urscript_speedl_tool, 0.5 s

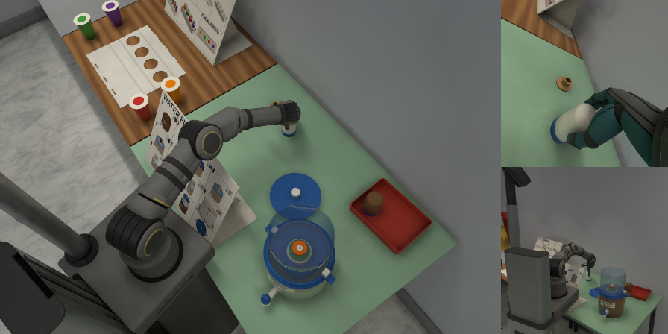R 52 1138 823, 0 100 0, 23 0 97, 43, tips 13 12 105, 18 68 105, 3 67 105. Base. Camera 1199, -6 87 49, 100 7 0

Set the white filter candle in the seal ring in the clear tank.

speedl(in_tool([-0.010, -0.037, -0.133, 0.00, 0.00, -0.05]), a=5)
rq_move(167)
set_thumb([0.000, 0.000, 0.000])
set_index([0.000, 0.000, 0.000])
set_middle([0.000, 0.000, 0.000])
set_base([0.000, 0.000, 0.000])
